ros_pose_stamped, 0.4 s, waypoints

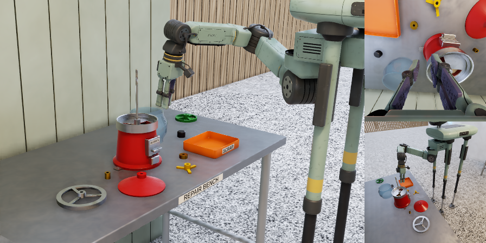R 660 147 212, 18 2 -98, -11 99 0, 25. Base. Camera -368 1381 645, 58 -76 -30, -79 -62 2
pose: {position: {x: 0.6605, y: 0.1466, z: 0.2120}, orientation: {x: -0.053, y: 0.995, z: 0.006, w: 0.089}}
gripper: {position: 0.0247}
base: {forward: 0.0000, left: 0.0000, turn_left: 0.000}

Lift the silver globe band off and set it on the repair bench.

pose: {position: {x: 0.7384, y: 0.1616, z: 0.2055}, orientation: {x: -0.200, y: 0.980, z: 0.002, w: 0.010}}
base: {forward: -0.0001, left: -0.0001, turn_left: 0.000}
